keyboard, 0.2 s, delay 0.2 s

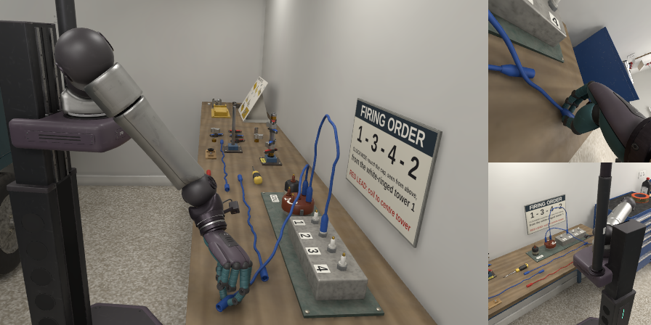R -7 512 633, -10 95 -30, 78 -11 -61, 10, tips 14 33 124, 24 57 125, 6 58 125, -10 41 64, -21 40 57. Base. Camera 1329, 1 32 95, 100 -5 0

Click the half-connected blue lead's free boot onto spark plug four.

> r14 i1 l1 x10 index -1 -1 -1 ring 0 0 -2 little 0 -1 -1
